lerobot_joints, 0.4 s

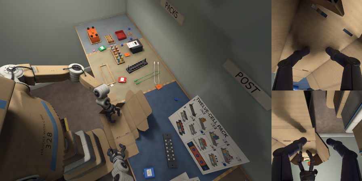R joints 40 46 -61 98 -56 -5 -53, 341 -158 880, 5 62 -79, -100 8 0, 46, tips 0 -32 146, 0 31 147. L joints 64 9 -85 74 -62 -27 -3, 421 34 868, 19 -26 -95, 83 56 1, 37, tips 0 29 145, 0 -24 145. Torso joints 602. Base. Camera 382 -319 1869, 24 44 -86, 90 -43 3
{"right_j1.pos": 39.8, "right_j2.pos": 45.8, "right_j3.pos": -61.2, "right_j4.pos": 98.1, "right_j5.pos": -56.5, "right_j6.pos": -4.8, "right_j7.pos": -53.2, "right_grip.pos": 36, "right_thumb_x.pos": 0.0, "right_thumb_y.pos": -31.8, "right_thumb_z.pos": 146.3, "right_index_x.pos": 0.0, "right_index_y.pos": 30.8, "right_index_z.pos": 146.7, "left_j1.pos": 63.7, "left_j2.pos": 9.0, "left_j3.pos": -85.3, "left_j4.pos": 74.1, "left_j5.pos": -61.8, "left_j6.pos": -26.6, "left_j7.pos": -3.0, "left_grip.pos": 29, "left_thumb_x.pos": 0.0, "left_thumb_y.pos": 29.1, "left_thumb_z.pos": 145.4, "left_index_x.pos": 0.0, "left_index_y.pos": -24.1, "left_index_z.pos": 144.9, "t1.pos": 602.3, "forward.pos": 0.0, "left.pos": 0.0, "turn_left.pos": 0.0}

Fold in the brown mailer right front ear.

{"right_j1.pos": 39.8, "right_j2.pos": 45.8, "right_j3.pos": -61.2, "right_j4.pos": 98.0, "right_j5.pos": -56.5, "right_j6.pos": -4.8, "right_j7.pos": -53.2, "right_grip.pos": 37, "right_thumb_x.pos": 0.0, "right_thumb_y.pos": -32.0, "right_thumb_z.pos": 146.3, "right_index_x.pos": 0.0, "right_index_y.pos": 30.9, "right_index_z.pos": 146.7, "left_j1.pos": 63.8, "left_j2.pos": 8.9, "left_j3.pos": -85.2, "left_j4.pos": 73.9, "left_j5.pos": -62.0, "left_j6.pos": -26.4, "left_j7.pos": -3.1, "left_grip.pos": 46, "left_thumb_x.pos": 0.0, "left_thumb_y.pos": 36.3, "left_thumb_z.pos": 147.3, "left_index_x.pos": 0.0, "left_index_y.pos": -38.0, "left_index_z.pos": 148.0, "t1.pos": 602.0, "forward.pos": 0.1, "left.pos": -0.1, "turn_left.pos": 0.0}
